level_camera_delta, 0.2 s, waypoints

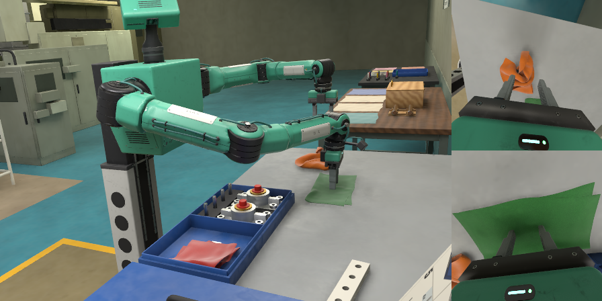R 333 506 1287, -2 100 1, -38 0 -93, 50. L 372 357 1608, -1 100 0, 91 1 -41, 50. Base. Camera 526, -2 27 96, 100 7 0

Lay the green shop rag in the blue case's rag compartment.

R499507501500500500500 L500500500 B500500500
